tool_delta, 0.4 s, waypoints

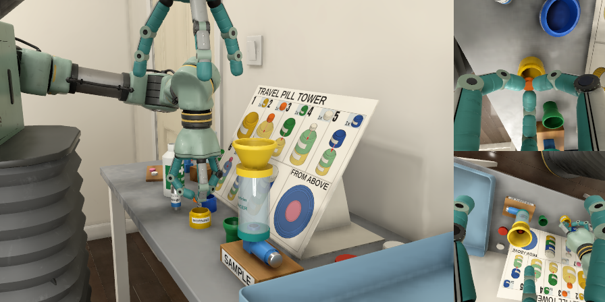R -45 17 588, 0 100 0, -23 0 97, 142, tips 0 -82 147, 71 41 147, -71 41 147. L -60 285 815, 0 100 0, 70 0 71, 12, tips 0 13 133, 12 -7 133, -12 -7 133. Base. Camera 340, 0 22 98, 100 0 0

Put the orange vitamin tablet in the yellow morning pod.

R500500500500500500500 L494500506499500501488t500497499i496501498m504502498
